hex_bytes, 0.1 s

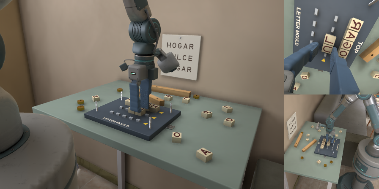R 10 264 659, 1 100 1, 55 -1 84, 37. Base. Camera 311, 1 32 95, 100 -2 0

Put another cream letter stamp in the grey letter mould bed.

7DB80F7698008036F9956800800800
